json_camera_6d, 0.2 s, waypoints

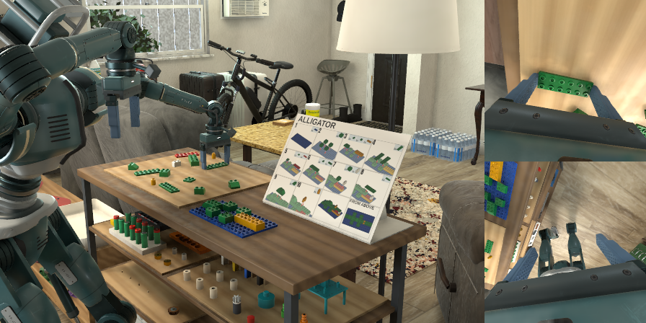R -271 -80 1268, 1 96 27, -18 27 -95, 110. L -101 9 2072, 1 96 27, -79 17 -59, 95. Base. Camera 590, -1 -96 -27
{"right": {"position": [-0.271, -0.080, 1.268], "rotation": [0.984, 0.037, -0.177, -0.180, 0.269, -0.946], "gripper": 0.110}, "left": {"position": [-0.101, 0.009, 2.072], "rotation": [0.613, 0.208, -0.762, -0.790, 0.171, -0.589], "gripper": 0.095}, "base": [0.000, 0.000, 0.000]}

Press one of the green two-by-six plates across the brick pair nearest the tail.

{"right": {"position": [-0.271, -0.080, 1.268], "rotation": [0.984, 0.037, -0.177, -0.180, 0.269, -0.946], "gripper": 0.110}, "left": {"position": [-0.101, 0.004, 2.070], "rotation": [0.614, 0.208, -0.762, -0.790, 0.172, -0.589], "gripper": 0.085}, "base": [0.000, 0.000, 0.000]}
